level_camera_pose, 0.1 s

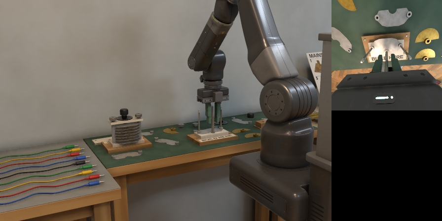R 165 417 1478, 0 100 0, 92 0 40, 24. Base. Camera 494, -1 25 97, 100 3 0
R541604619500600500592500540024 B500500500

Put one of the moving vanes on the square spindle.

R541599619
